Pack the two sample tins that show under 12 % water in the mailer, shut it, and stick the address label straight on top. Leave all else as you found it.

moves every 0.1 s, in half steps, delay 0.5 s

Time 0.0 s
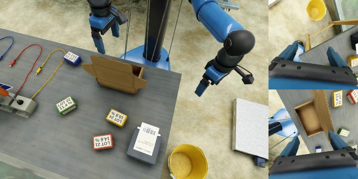C564 R474619359503599490453493412094e471588440 L574645323498599488417491445094e566598408

hold
R485490494496484501500
R463476483490462500500
R443468474482438501500
R433468470474418504500
R428472468471410506500
R430476468469408511500
R435480469466408515500
R439482471465408520500
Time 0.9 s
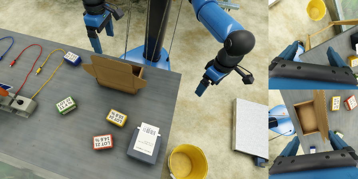C564 R469615357506599486472488405094e470588439 L574645323498599488417491445094e566598408

R439484471463410522500
R437486471459412524500
R433486472458414529500
R431486472456416533500
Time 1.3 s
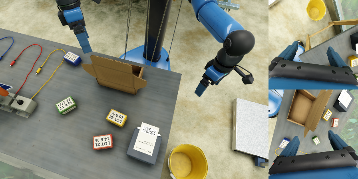C564 R453610349515594471539467414094e461587438 L574645323498599488417491445094e566598408

R429486470455420535500
R424486469455424535500
R431488472460436532500
R440490479468454527500
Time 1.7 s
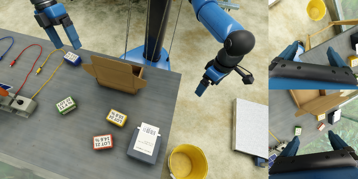C564 R440606343524587457587461470094e453585438 L574645323498599488417491445094e566598408

R462494488480474517500
R485496494493490507500
hold
R502498502500500500500
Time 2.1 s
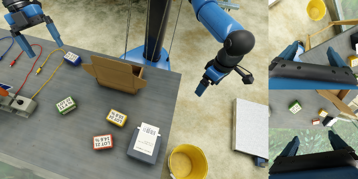C564 R423604336533578446592486535094e443581435 L574645323498599488417491445094e566598408

R502500502
hold
B503499502
B509495507
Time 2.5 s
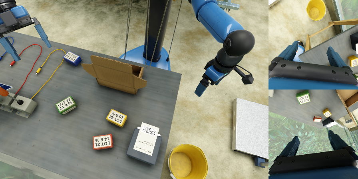C564 R416603334535574443586500552094e438577433 L574645323498599488417491445094e566598408

B517491513
B522488517
B523487517
B519489514
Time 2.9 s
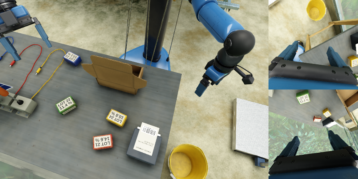C564 R417602334535574443586500552094e438577433 L574645323498599488417491444094e566598408

B511494509
hold
hold
hold
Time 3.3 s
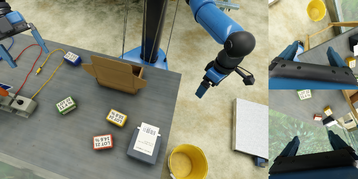C564 R416602325537574444583500555094e433577427 L573645321498599488420491441094e562598406

hold
hold
hold
hold
